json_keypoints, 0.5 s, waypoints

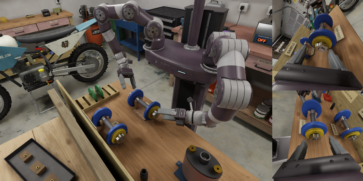R 269 -209 954, 38 72 -59, 89 -11 44, 74. L 300 77 933, 34 -91 -23, -48 4 -88, 74. Base. Camera 785 401 1554, -54 -57 -62, -70 71 -5
{"right": {"points": [224.0, -294.9, 1024.6, 227.4, -203.9, 933.3, 311.1, -214.1, 974.7]}, "left": {"points": [258.9, 186.0, 960.6, 277.2, 78.4, 892.1, 322.4, 74.8, 974.5]}, "base": [0.0, 0.0, 0.000]}

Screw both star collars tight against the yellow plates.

{"right": {"points": [209.5, -302.0, 1068.5, 220.8, -224.1, 966.4, 303.3, -235.6, 1010.0]}, "left": {"points": [236.2, 203.2, 1002.2, 269.2, 104.4, 926.3, 321.5, 106.6, 1004.5]}, "base": [-0.1, -0.1, 0.000]}
